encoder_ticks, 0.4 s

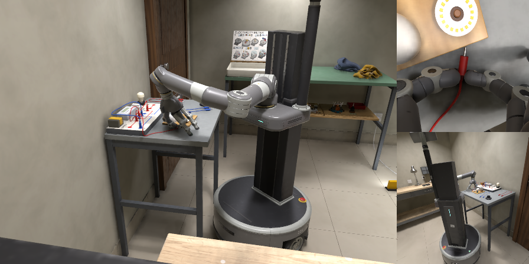R joints -32 89 -100 104 21 136 126, 488 -173 808, -26 5 -96, -27 95 13, 5, tips 0 -16 157, 30 99 174, 0 12 159, -30 104 172. Torso joints 607. Base. Camera 1254 1045 1396, -54 -74 -39, -80 60 -1
1687,3065,905,3234,2289,3600,3477,5,0,-16,157,30,99,174,0,12,159,-30,104,172,607,0,0,2048

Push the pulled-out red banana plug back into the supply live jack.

1683,3067,901,3231,2288,3601,3483,0,0,-7,152,30,96,176,0,-2,151,-30,97,175,607,0,0,2048
